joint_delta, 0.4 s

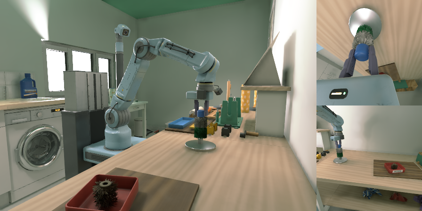R joints 5 24 -5 89 -20 79 70, 569 -78 967, 0 0 -100, 98 -22 0, 30. Torso joints 387. Camera 748 -856 1091, -45 89 -12, 89 45 0

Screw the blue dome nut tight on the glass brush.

R427499378515555496948471
